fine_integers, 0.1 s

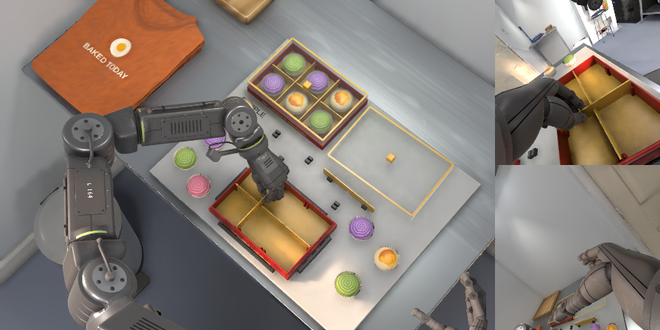R 518 -109 1135, 2 100 -3, 100 -2 5, 81, tips 13 -10 103, 18 89 104, 3 90 105, -11 90 102, -24 88 86. L 446 291 848, -15 -11 -98, -23 97 -7, 0, tips 13 -34 104, 20 -45 105, 6 -45 105, -8 -35 48, -18 -35 44. Camera 155 -202 2333, 18 35 -92, 82 -57 -5
51808,-10861,113521,-12274,-12547,-12445,8060,1253,-1034,10329,1775,8898,10428,330,8962,10528,-1055,8989,10218,-2363,8785,8576,44628,29141,84838,3329,-29617,1341,0,1338,-3448,10441,2042,-4528,10534,572,-4517,10530,-810,-3498,4814,-1823,-3492,4375

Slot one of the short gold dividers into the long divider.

51814,-10842,113520,-12264,-12545,-12452,8060,1252,-1034,10329,1776,8898,10428,330,8961,10529,-1056,8989,10218,-2364,8785,8576,44643,29083,84158,3337,-29622,1336,0,1466,-4222,10168,1958,-4197,10417,493,-4213,10360,-815,-3510,4796,-1803,-3493,4371
